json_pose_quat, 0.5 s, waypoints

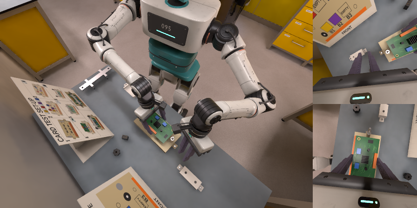R 466 157 73, 6 32 -95, 98 -20 0, 91. L 537 332 144, 33 6 -94, -53 -82 -24, 25. Base. Camera 679 283 754, -40 -25 -88, -54 84 1
{"right": {"position": [0.466, 0.157, 0.073], "rotation": [0.105, -0.763, -0.625, -0.125], "gripper": 0.091}, "left": {"position": [0.537, 0.332, 0.144], "rotation": [0.079, -0.940, 0.293, -0.153], "gripper": 0.025}, "base": [0.000, 0.000, 0.000]}

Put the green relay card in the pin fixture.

{"right": {"position": [0.466, 0.155, 0.066], "rotation": [0.104, -0.765, -0.622, -0.130], "gripper": 0.085}, "left": {"rotation": [0.079, -0.939, 0.297, -0.153]}, "base": [0.000, 0.000, -0.001]}
